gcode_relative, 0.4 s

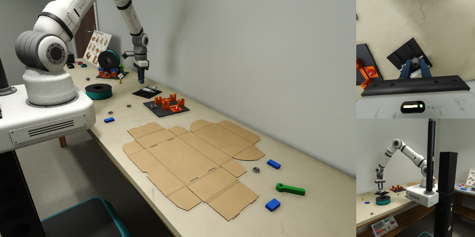R 557 259 894, 0 1 -100, 15 99 1, 24. Base. Camera -55 -822 1294, 57 68 -46, 78 -62 5

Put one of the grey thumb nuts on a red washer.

G91 G1 X12.0 Y-86.0 Z4.0 A-0.1 B-0.2 C-5.8 S0.2
